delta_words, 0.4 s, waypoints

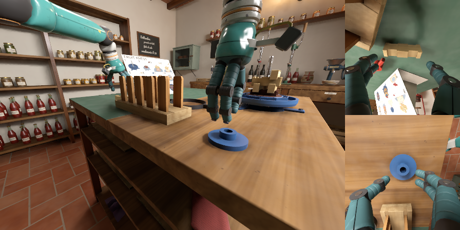R 115 67 252, 1 100 0, -68 0 -73, 54, tips 0 -36 145, 12 35 146, -12 35 147. L -258 65 669, 9 93 35, -97 0 25, 105, tips 0 62 146, 12 -61 147, -12 -61 147. Base. Head 24 17. Camera 136, 0 30 96, 100 0 0

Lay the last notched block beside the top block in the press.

R right 3 down 4 near 3 tipleft 1 close 6t500505500i500495500m500495500 L down 2 tipaway 0 open 1t500500500i500500500m500500500 B500500500 E499500
